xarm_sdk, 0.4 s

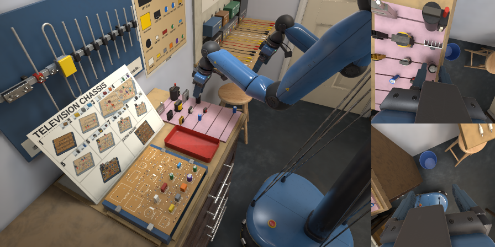R 456 -159 117, 30 0 -96, 0 -100 0, 94. L 599 161 78, 25 5 -97, 21 -98 0, 33. Base. Camera 64 842 707, 49 -53 -69, -76 -64 -4
right.set_servo_cartesian([455.9, -159.2, 116.9, -180.0, -17.2, 0.2])
right.set_gripper_position(850)
left.set_servo_cartesian([598.6, 161.3, 78.5, 179.8, -14.8, 11.9])
left.set_gripper_position(294)
base.move(0.0, 0.0, 0.0)

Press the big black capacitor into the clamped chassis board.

left.set_servo_cartesian([599.1, 161.1, 67.5, 179.8, -14.9, 11.9])
left.set_gripper_position(321)
